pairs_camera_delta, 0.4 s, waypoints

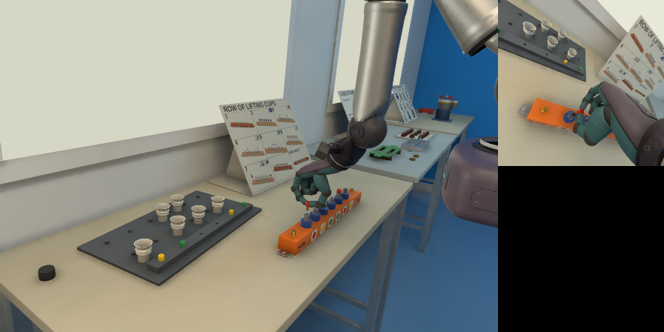R 141 97 859, -6 96 29, -65 -26 71, 2, tips 18 34 106, 19 57 108, 7 44 65, -10 42 58, -22 41 52. Base. Camera 418, 6 -95 -29

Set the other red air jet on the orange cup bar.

position x=+0 y=+3 z=+0 rotation rx=+0.0 ry=+0.0 rz=+0.0 grip=-2 thumb thumb_x=+0 thumb_y=+3 thumb_z=-1 index index_x=+1 index_y=-4 index_z=-2 middle middle_x=+0 middle_y=+0 middle_z=+0 ring ring_x=+0 ring_y=+0 ring_z=+1 little little_x=+0 little_y=+0 little_z=+0 | base forward=+0 left=+0 turn_left=+0.0
